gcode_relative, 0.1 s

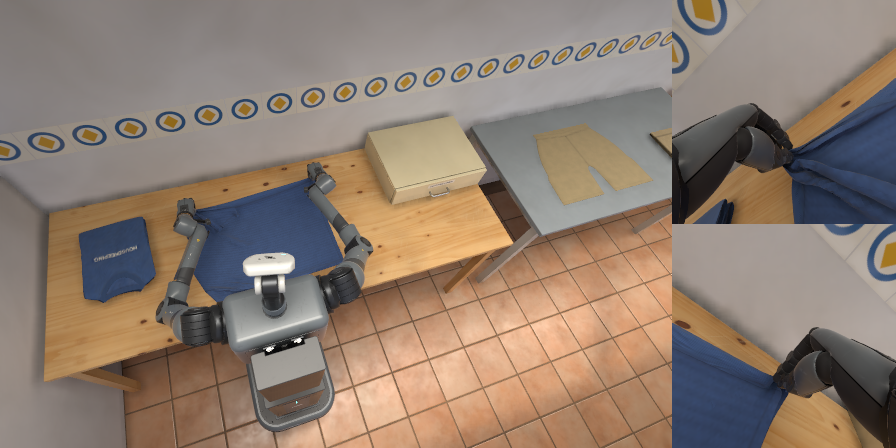R 770 -319 900, 33 2 -94, 94 1 33, 0, tips 13 44 123, 23 45 123, 6 54 124, -13 47 121. L 726 250 888, 34 1 -94, -94 0 -34, 0, tips 17 -43 123, 25 -58 123, 6 -52 126, -13 -49 120. Base. Camera -279 10 2379, 45 -21 -87, -30 -95 8

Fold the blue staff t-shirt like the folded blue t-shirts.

T1 G91 G1 X5.3 Y0.3 Z-1.6 A0.0 B-0.2 C0.0 S0.0
T2 G91 G1 X4.5 Y-0.2 Z-1.1
